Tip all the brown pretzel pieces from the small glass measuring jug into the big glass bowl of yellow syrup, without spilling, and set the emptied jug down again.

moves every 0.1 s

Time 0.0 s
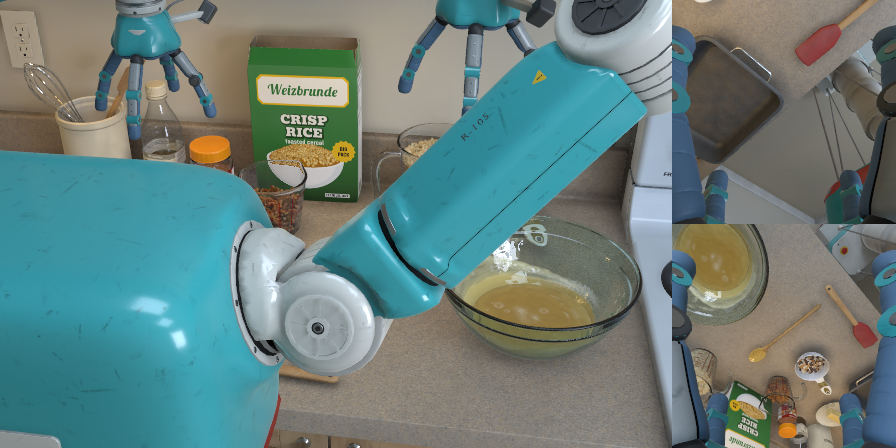C532 R533593469500600501401500516126t500427623i572500623m500572623r428500623e551554400 L438613504501600500599499483126t500573623i573500623m500427623r427500623e368579496

R500499499 L500499499
R500500499 L500500499
R500505499e494500497 L500505499e500507500
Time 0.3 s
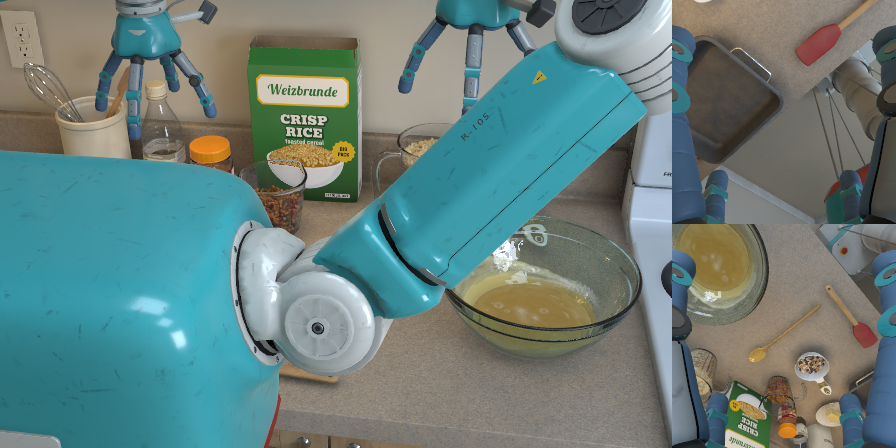C532 R533593469500600501401500516126t500427623i572500623m500572623r428500623e551554400 L438613504501600500599499483126t500573623i573500623m500427623r427500623e368579497

R499511499e490503496 L500511499e500514500
R499516499e490509496 L499517499e500519500
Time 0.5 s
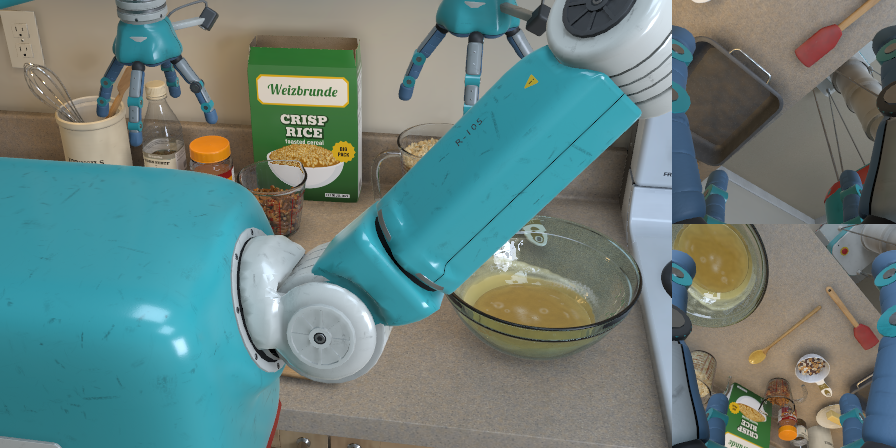C532 R533596469500600501401500516126t500427623i572500623m500572623r428500623e549555399 L438616504501600500599499483126t500573623i573500623m500427623r427500623e368582497

R500522499e492513497 L499521500e499522501
R500527499e493515497 L500526500e499525502
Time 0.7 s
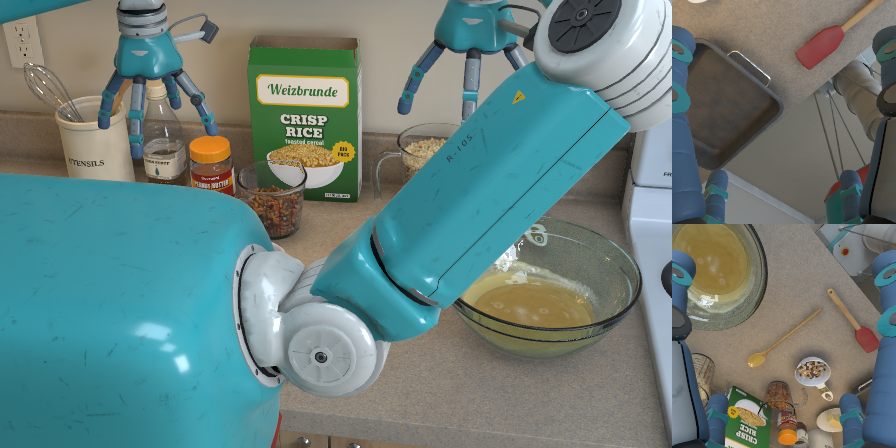C532 R533601469501600501401500516126t500427623i572500623m500572623r428500623e548557398 L438621504501600500599499483126t500573623i573500623m500427623r427500623e368586497

R500523500e494516498 L500524499e500524502
R500521500e495516499 L500522499e500523501
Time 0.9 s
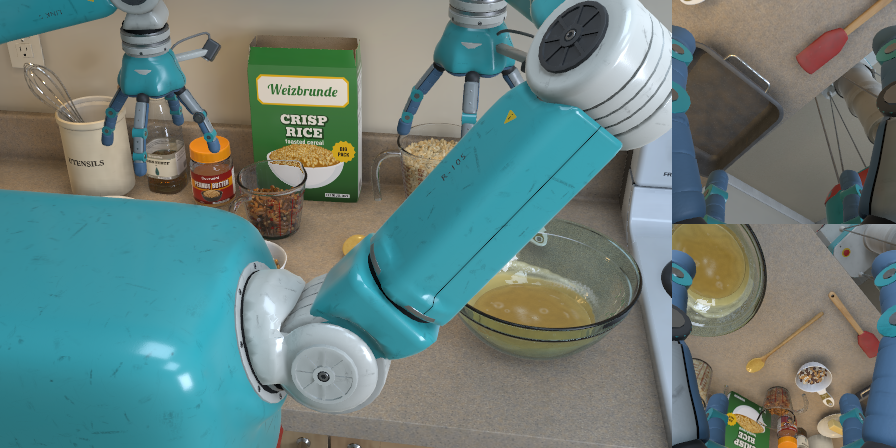C532 R533607469501600501401500516126t500427623i572500623m500572623r428500623e546561398 L438627504501600500599499483126t500573623i573500623m500427623r427500623e368592497

R499518499e495516499 L500518499e500521501
R499519499e495517499 L500518499e500521501
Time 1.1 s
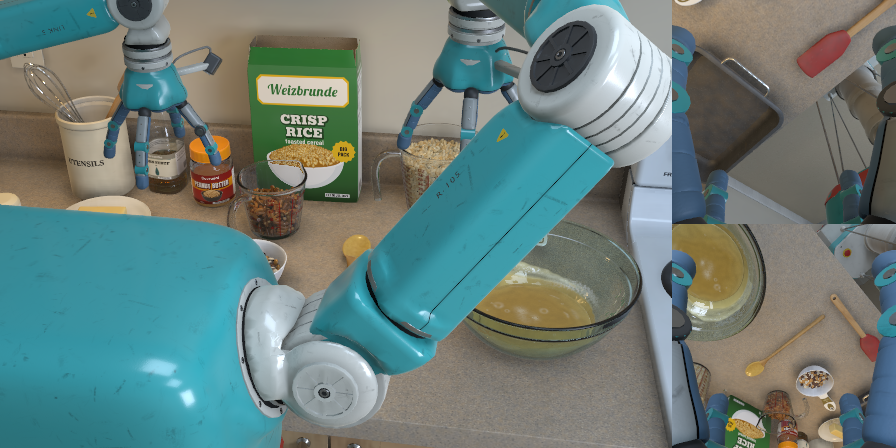C532 R533611469501600500401500516126t500427623i572500623m500572623r428500623e545564398 L438631504501600500599499483126t500573623i573500623m500427623r427500623e368596497

R500519499e496518499 L500519499e500521501
R500520499e496518499 L500520499e500522501
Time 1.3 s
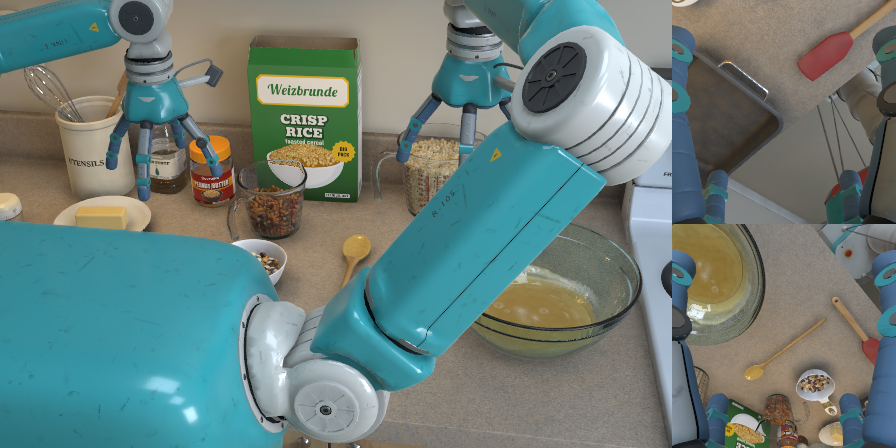C532 R533616469501600501401500516126t500427623i572500623m500572623r428500623e544568398 L438636504501600500599499483126t500573623i573500623m500427623r427500623e368601498

R500519499e496517499 L500519499e500521501
R500519499e496517500 L499519499e500521501
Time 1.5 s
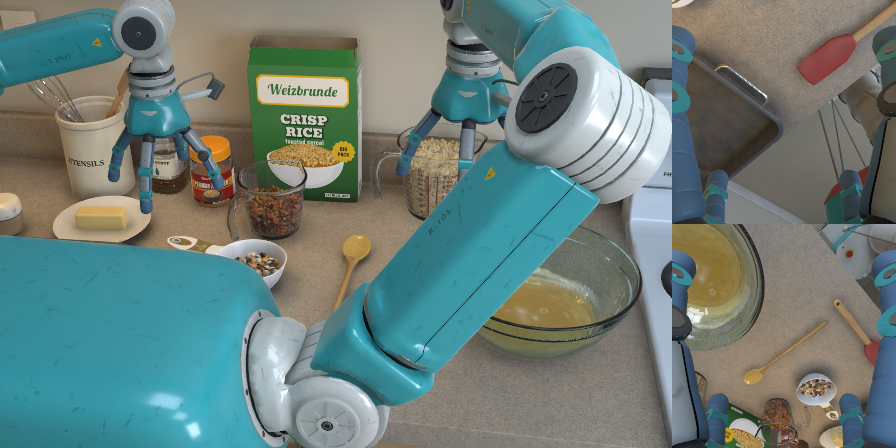C532 R533620469501600501401500516126t500427623i572500623m500572623r428500623e543572397 L438640504501600500599499483126t500573623i573500623m500427623r427500623e368606498

R500520499e496517500 L499520500e500521502
R500519499e496517500 L500519500e500521501
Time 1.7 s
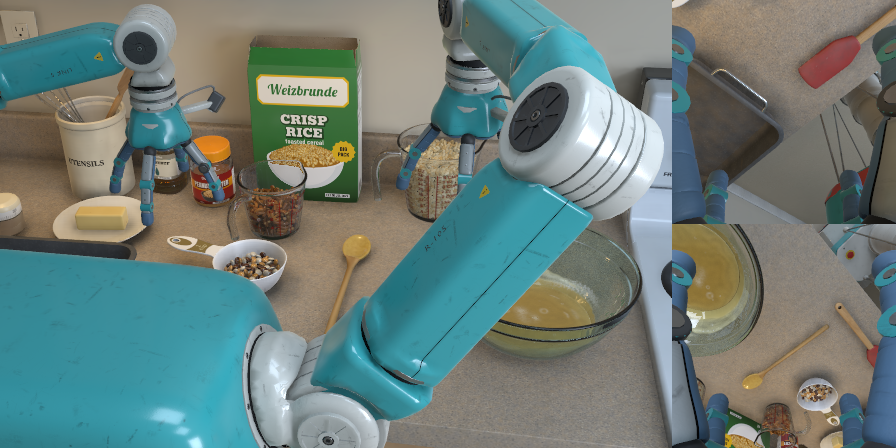C532 R533625469501600501401501516126t500427623i572500623m500572623r428500623e543576397 L438645504501600500599499483126t500573623i573500623m500427623r427500623e368610498

R499518499e496517500 L500518499e500521501
R499518499e495517500 L500518499e500521502
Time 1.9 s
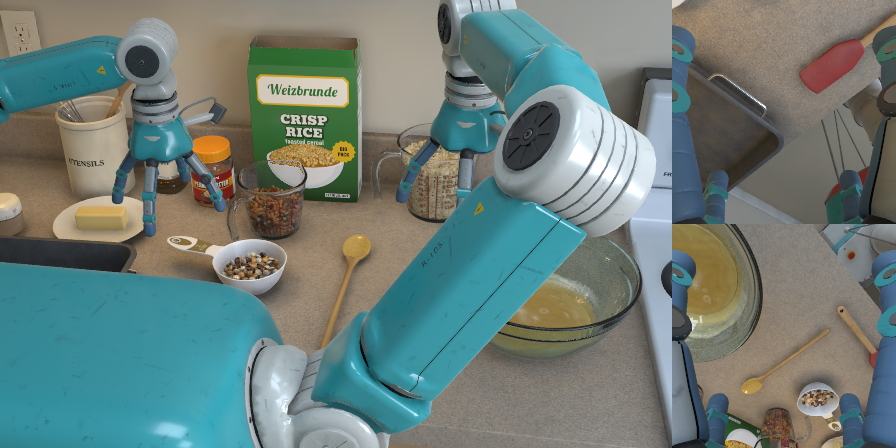C532 R533629469501600501401500516126t500427623i572500623m500572623r428500623e542579397 L438649504501600500599499483126t500573623i573500623m500427623r427500623e368615499

R500517499e494517499 L500517499e500520502
R500514499e493517499 L500513499e501518501
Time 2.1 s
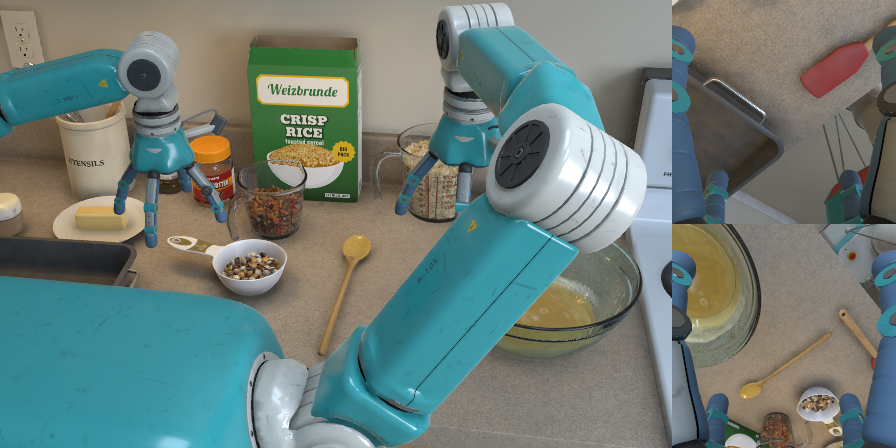C532 R533633469501600501401501516126t500427623i572500623m500572623r428500623e540583397 L438653504501600500599499483126t500573623i573500623m500427623r427500623e368619499

R500508499e494511499 L500508499e501513501
Re497503499
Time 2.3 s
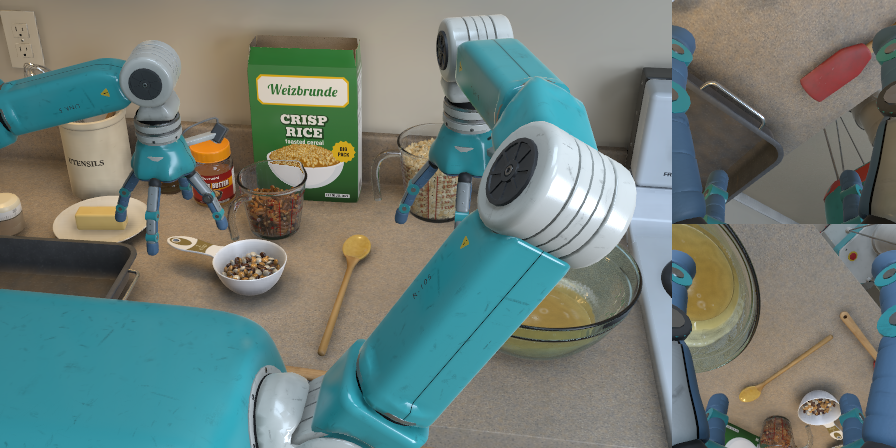C532 R533636469501600501401501516126t500427623i572500623m500572623r428500623e539586397 L438656505501600500599499483126t500573623i573500623m500427623r427500623e368622499

hold
L500499498
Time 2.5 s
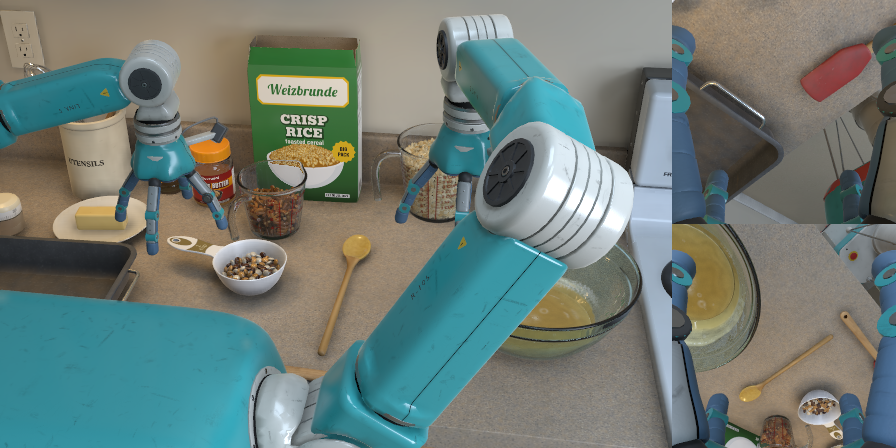C532 R533635469501600501401501516126t500427623i572500623m500572623r428500623e539586396 L438655504501600500599499483126t500573623i573500623m500427623r427500623e368622499

R500500499
hold
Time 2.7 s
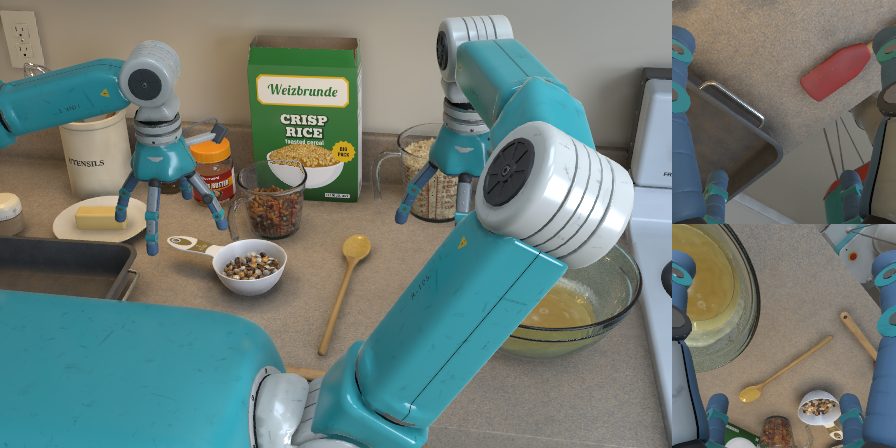C532 R533636469501600501401501516126t500427623i572500623m500572623r428500623e539586397 L438656504501600500599499483126t500573623i573500623m500427623r427500623e368622499

R499500498501500501500
R498503497503500504500e515511493
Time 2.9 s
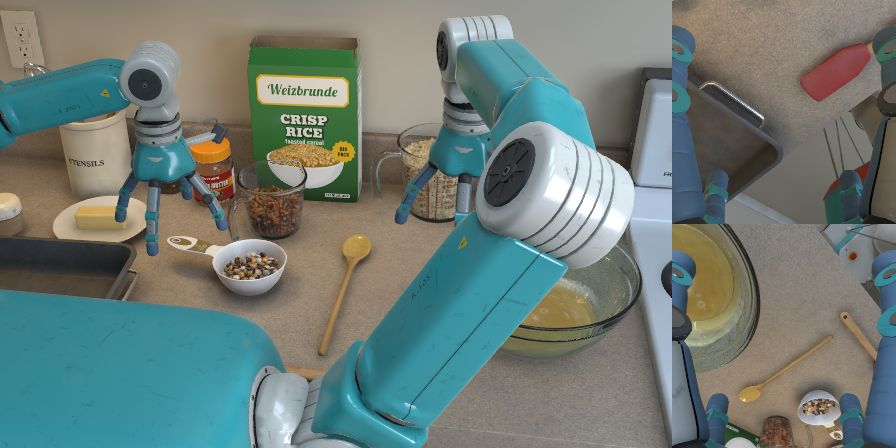C532 R532636469500600501401500516126t500427623i572500623m500572623r428500623e539586396 L438656504501600500599499483126t500573623i573500623m500427623r427500623e368622499

R497507495507500508500e533525488
R496513495513500515500e551547481
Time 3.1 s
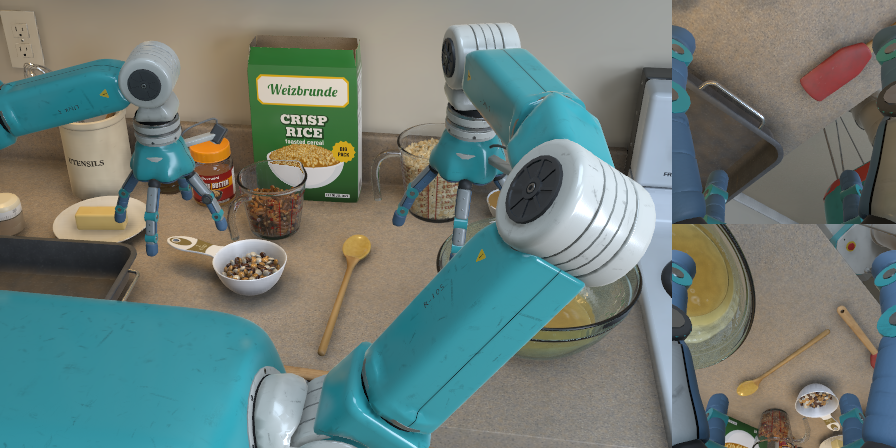C532 R532637468495600506402494516126t500427623i572500623m500572623r428500623e546591394 L438656504501600500599499483126t500573623i573500623m500427623r427500623e368622499

R493516497516500519500e556562482
R491515503515500517500
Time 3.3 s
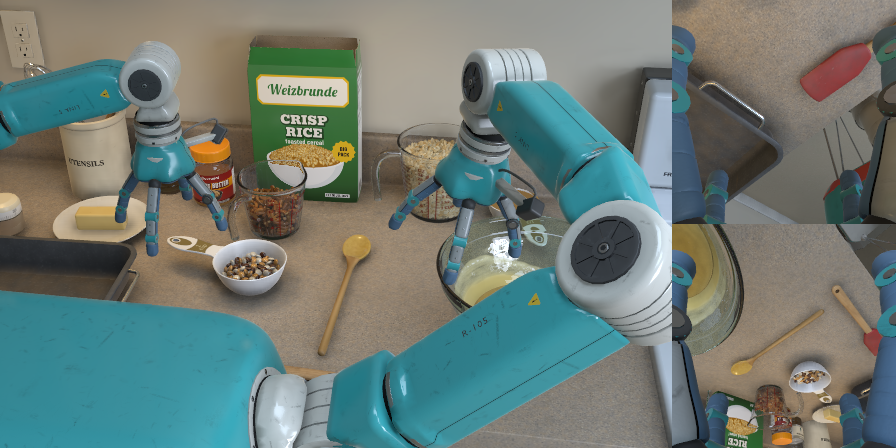C532 R530641468481596518404478515126t500427623i572500623m500572623r428500623e558604390 L438656504501600500599499483126t500573623i573500623m500427623r427500623e368622499

R490512509512500513500
R490510511510500512500e534566518
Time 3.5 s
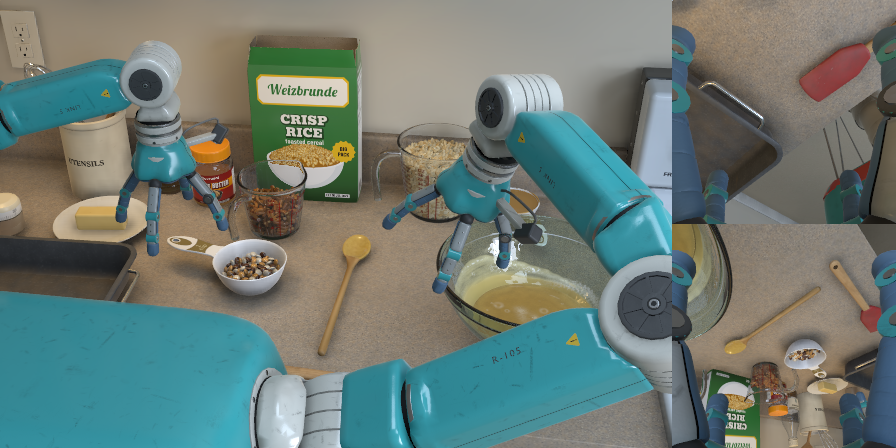C532 R528643470471592527406467512126t500427623i572500623m500572623r428500623e565615390 L438656504501600500599499483126t500573623i573500623m500427623r427500623e368622499

R490511515511500512500e527564520
R489514526512501513500e514542515
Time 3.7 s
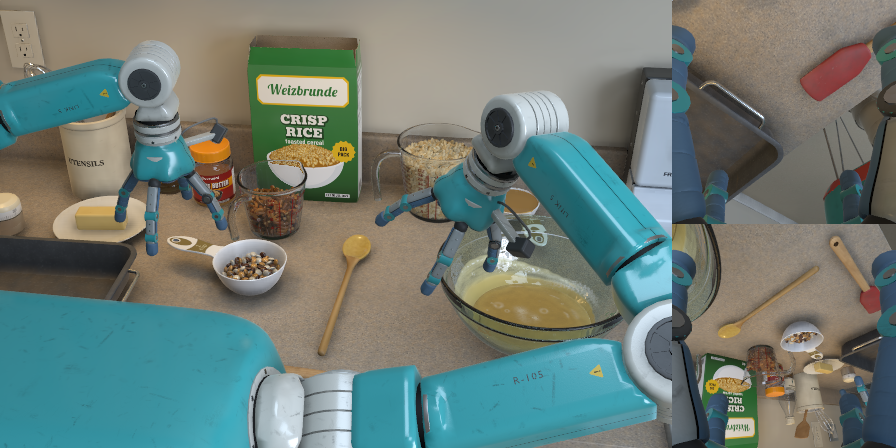C532 R526646473463586534410458509126t500427623i572500623m500572623r428500623e572630395 L438656504501600500599499483126t500573623i573500623m500427623r427500623e368622499

R485514533511501512500e505518512
R484512534509501509500e503511516
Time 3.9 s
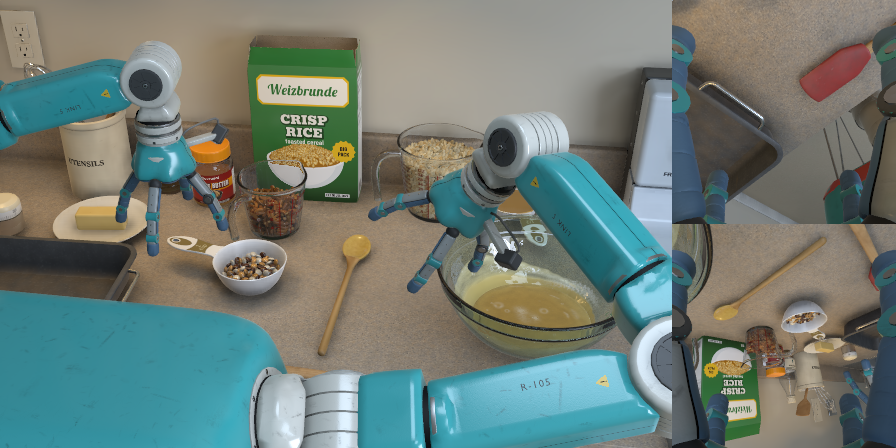C532 R523649481455580541414449506126t500427623i572500623m500572623r428500623e573634397 L438656504501600500599499483126t500573623i573500623m500427623r427500623e368622499

R485511536507501506500e503519531
R481512543505500504500
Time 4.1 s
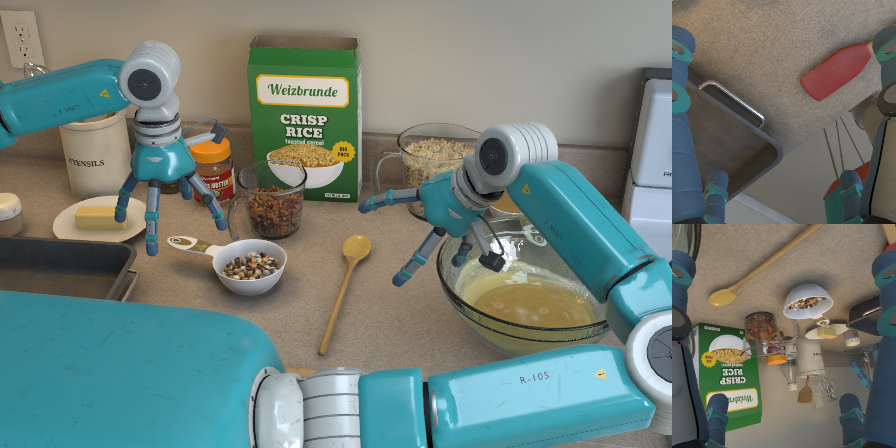C532 R519652489452575545417445504126t500427623i572500623m500572623r428500623e574638403 L438656504501600500599499483126t500573623i573500623m500427623r427500623e368622499

R475513551504500502500
R470513555503501500500
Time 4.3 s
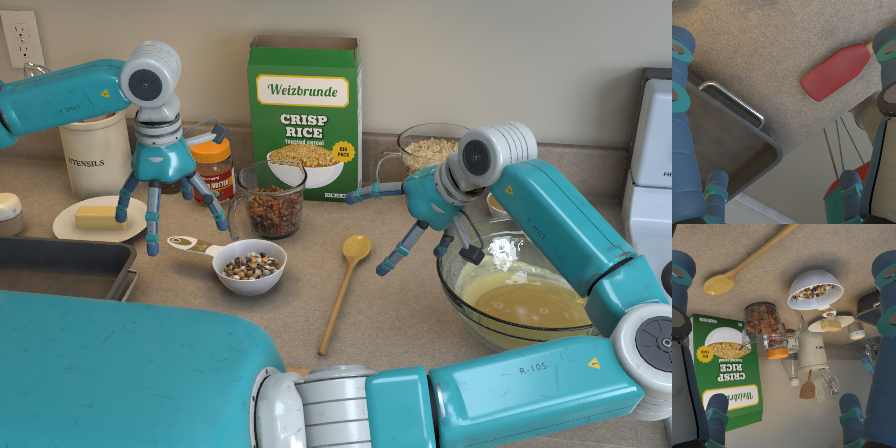C532 R514655500450573547418443502126t500427623i572500623m500572623r428500623e573645417 L438656504501600500599499483126t500573623i573500623m500427623r427500623e368622499

R469511556
R468509556500501497500
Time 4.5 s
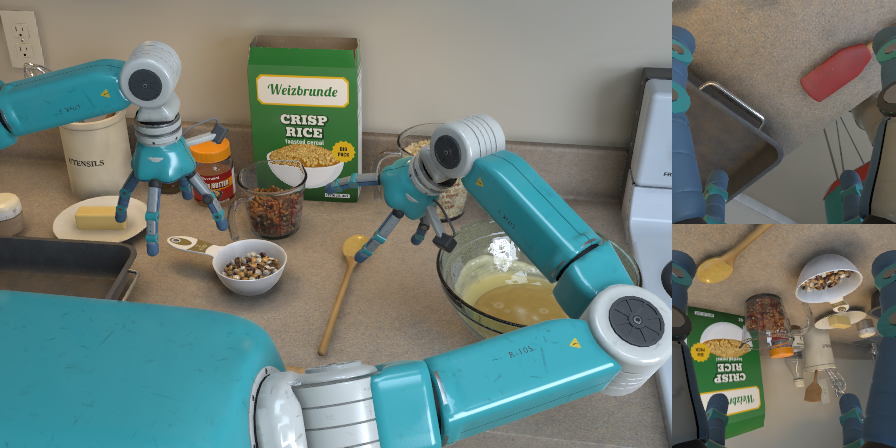C532 R508657512451572548418443502126t500427623i572500623m500572623r428500623e569649431 L438656504501600500599499483126t500573623i573500623m500427623r427500623e368622499

R466508556499502495500
R464506555498502493500
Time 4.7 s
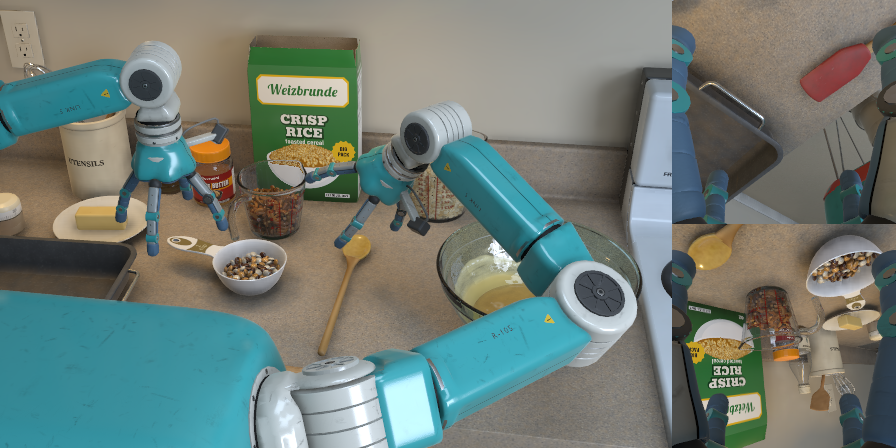C532 R500660524454575548416446503126t500427623i572500623m500572623r428500623e561650445 L438656504501600500599499483126t500573623i573500623m500427623r427500623e368622499

R463504554497502493500
R462501553496502492500
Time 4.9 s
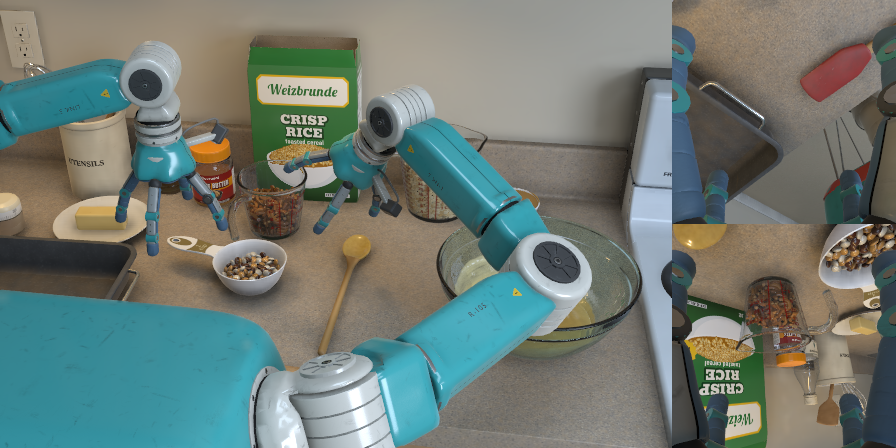C532 R492661536458578546413450505126t500427623i572500623m500572623r428500623e551648457 L438656504501600500599499483126t500573623i573500623m500427623r427500623e368622499

R462498551496502491500
R465496546496502491500
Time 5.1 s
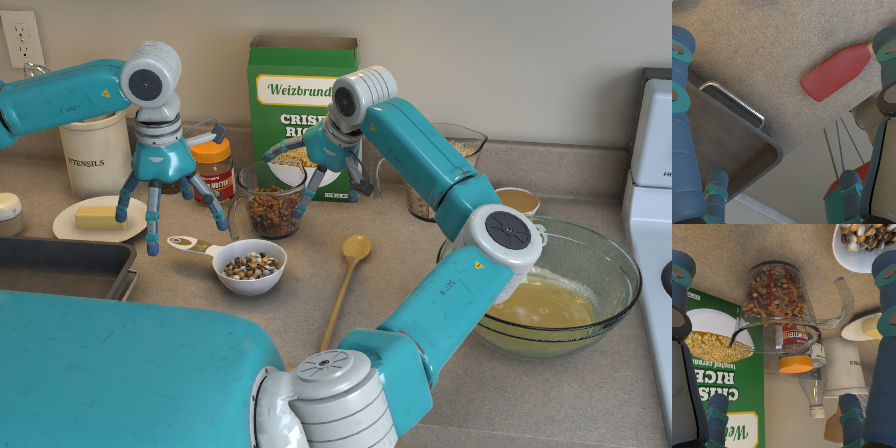C532 R484661548464582544410456508126t500427623i572500623m500572623r428500623e538644467 L438656504501600500599499483126t500573623i573500623m500427623r427500623e368622499

R470495537496501492500
R479495525497501494500
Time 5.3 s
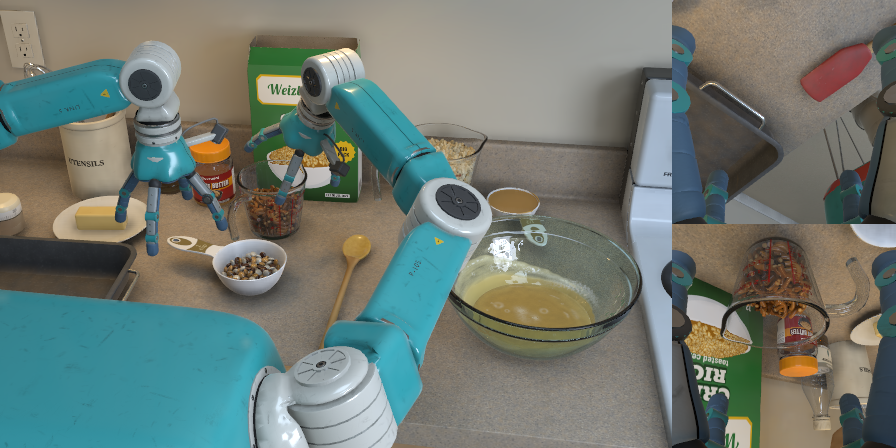C532 R477661556469586541408462510126t500427623i572500623m500572623r428500623e525639474 L438656504501600500599499483126t500573623i573500623m500427623r427500623e368622499

R488496514498501496500
R496497506
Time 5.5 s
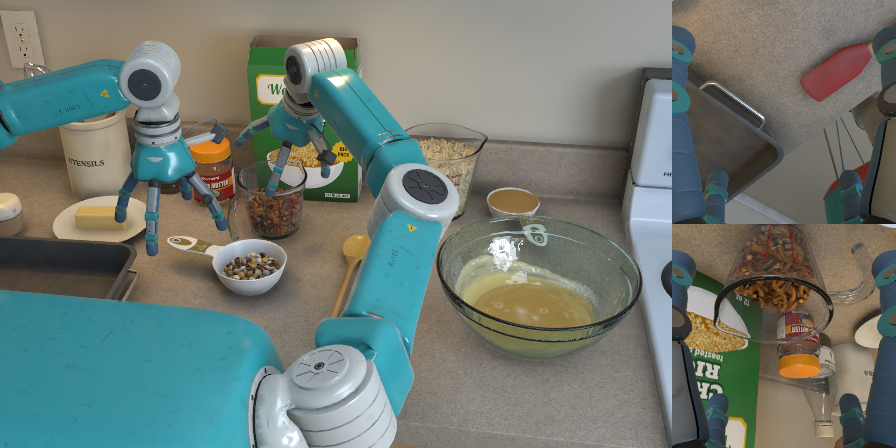C532 R474660560472587540407466511126t500427623i572500623m500572623r428500623e517637476 L438656504501600500599499483126t500573623i573500623m500427623r427500623e368622499

hold
hold
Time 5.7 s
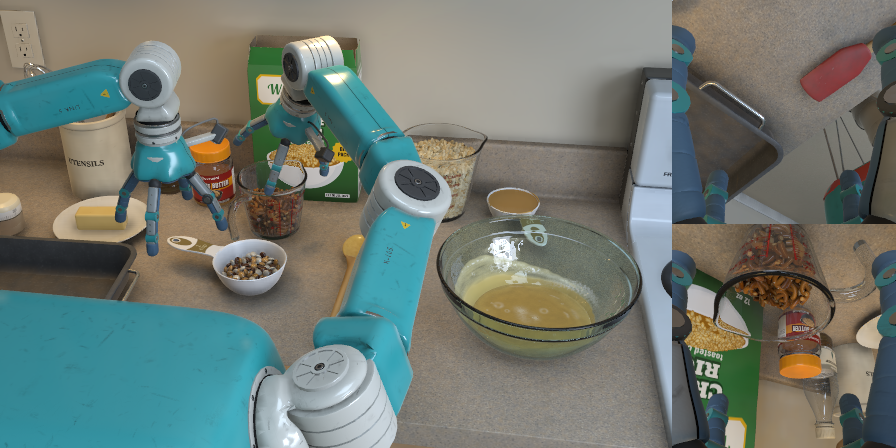C532 R474660560473588540407466511126t500427623i572500623m500572623r428500623e516636477 L438656504501600500599499483126t500573623i573500623m500427623r427500623e368622499

hold
hold
R500498499
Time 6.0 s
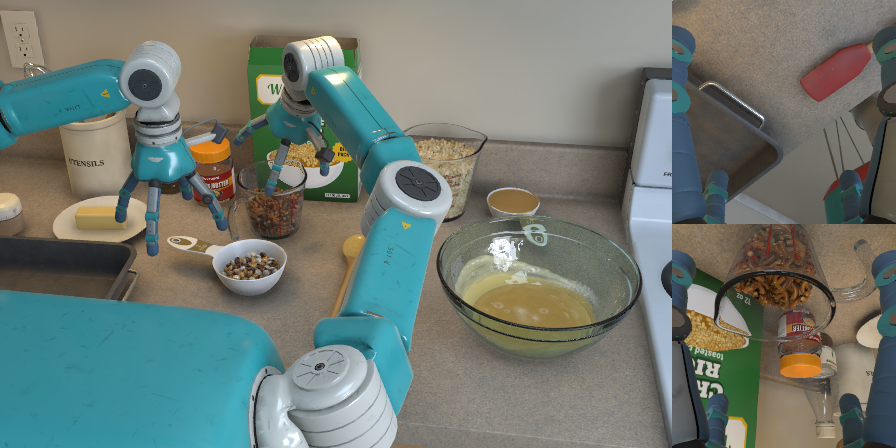C532 R474660560473588540407466511126t500427623i572500623m500572623r428500623e516636477 L438656504501600500599499483126t500573623i573500623m500427623r427500623e368622499

R500497499
hold
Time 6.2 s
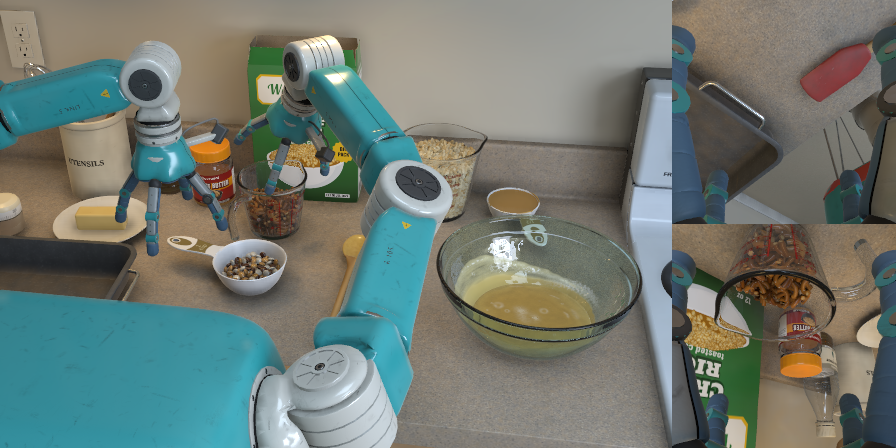C532 R474660560473587540407466511126t500427623i572500623m500572623r428500623e516636477 L438656504501600500599499483126t500573623i573500623m500427623r427500623e368622499

hold
hold
R500503502
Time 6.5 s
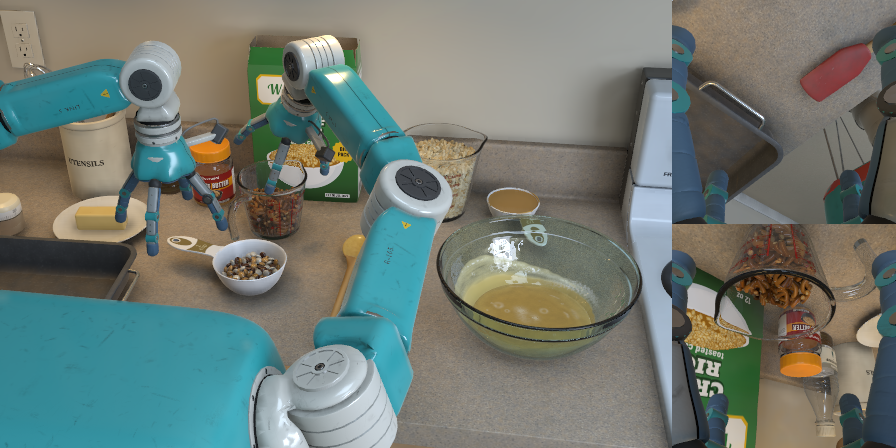C532 R474660560472587540407466511126t500427623i572500623m500572623r428500623e516636477 L438656504501600500599499483126t500573623i573500623m500427623r427500623e368622499

R500510506501501501500
R497520511502501501500
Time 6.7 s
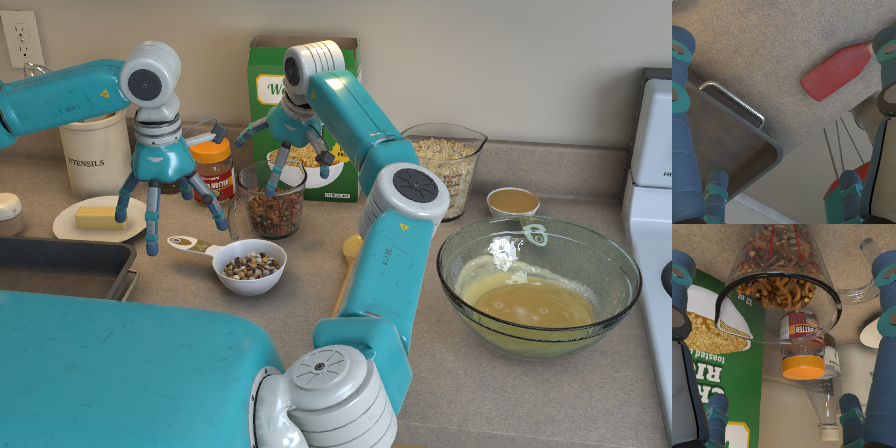C532 R474663562472587541407465511126t500427623i572500623m500572623r428500623e516637477 L438656504501600500599499483126t500573623i573500623m500427623r427500623e368622499

R494526514502500501500
R491528514
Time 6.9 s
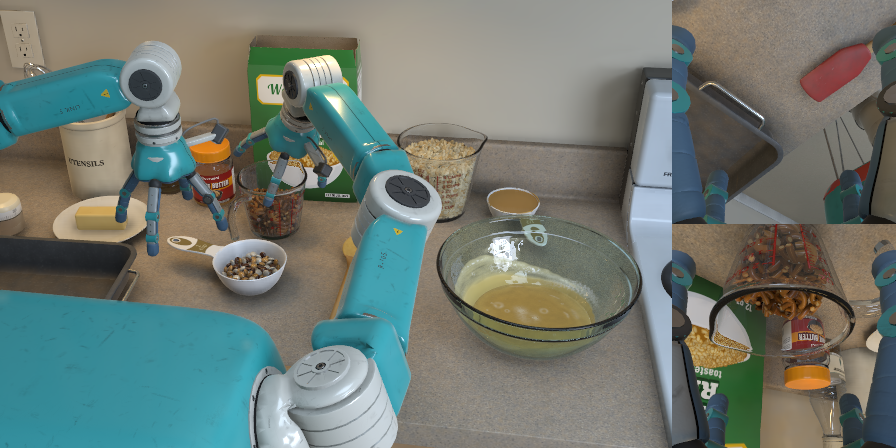C532 R472669566471586542407464511126t500427623i572500623m500572623r428500623e513640478 L438656504501600500599499483126t500573623i573500623m500427623r427500623e368622499

R491525513
R492521510
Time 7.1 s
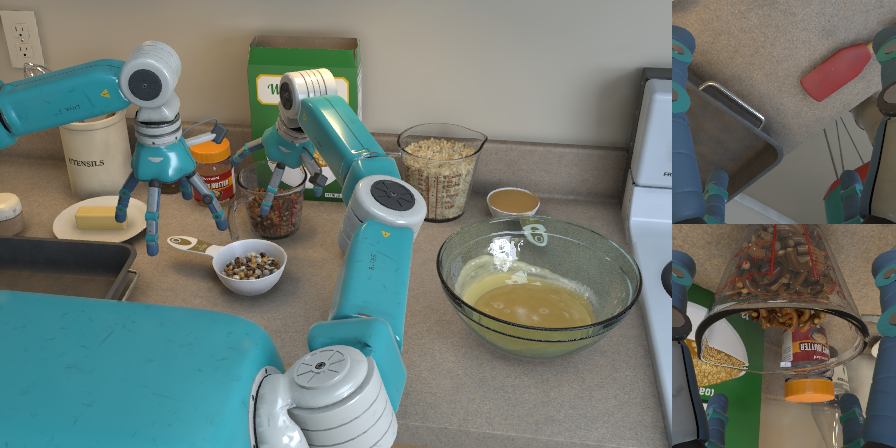C532 R470675569471586542407464511126t500427623i572500623m500572623r428500623e509642479 L438656504501600500599499483126t500573623i573500623m500427623r427500623e368622499

R494516508
R495514507
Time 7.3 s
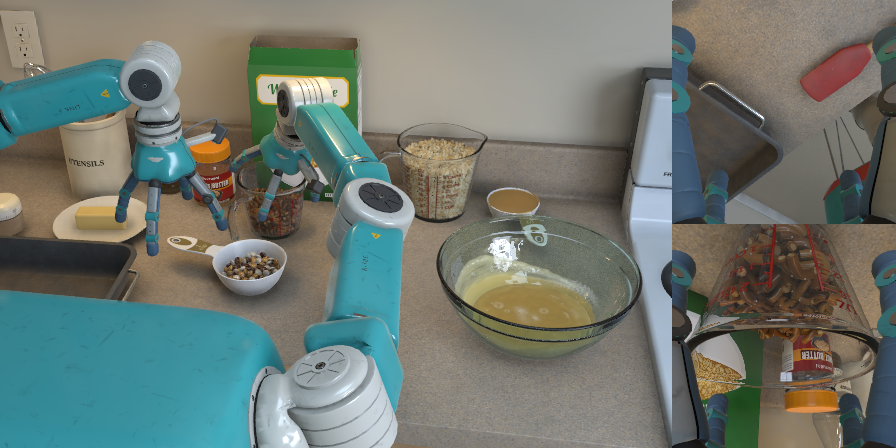C532 R469679570471586542407464511126t500427623i572500623m500572623r428500623e505644479 L438656504501600500599499483126t500573623i573500623m500427623r427500623e368622499

R495513506t500504500i496500500m500496500r504500500
R495511505t500512500i488500500m500488500r512500500
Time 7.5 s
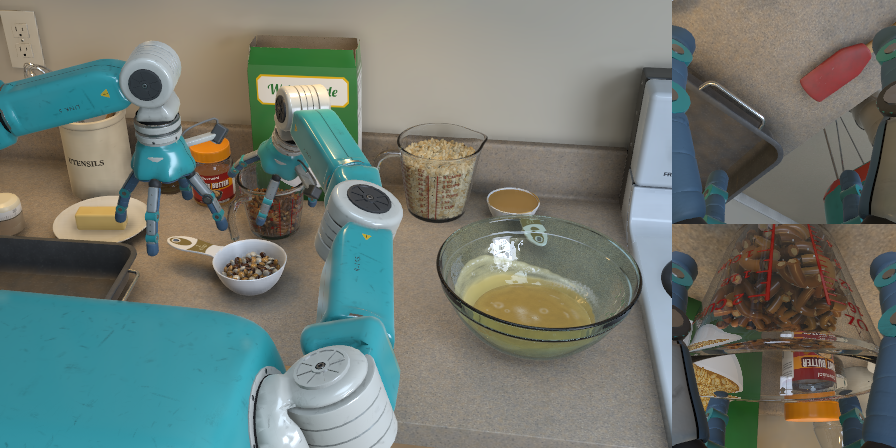C532 R468682572472586542407464511126t500430623i570500624m500570624r430500624e502645480 L438656504501600500599499483126t500573623i573500623m500427623r427500623e368622499

R497507503
R498503501t500510500i490500500m500496500r498500500
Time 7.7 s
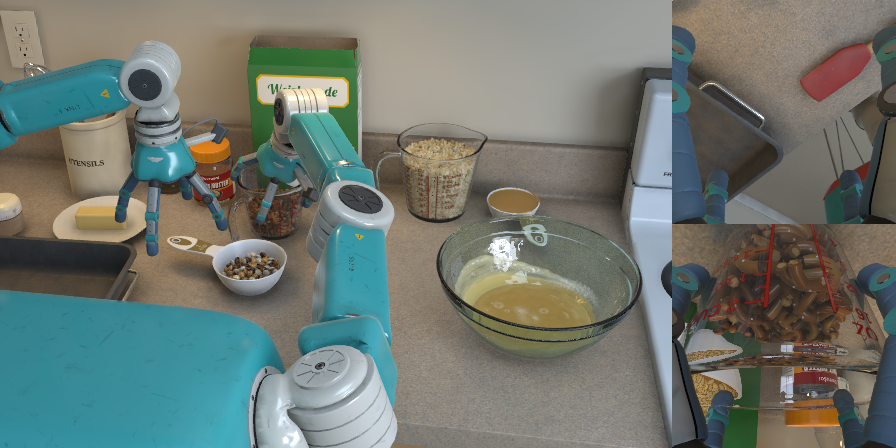C532 R468683572472586542407464511115t500437623i563500623m500565623r434500622e499645480 L438656504501600500599499483126t500573623i573500623m500427623r427500623e368622499

Rt500505501i493500501m500492502r509500502
Rt500516503i471500502m500469502r533500502
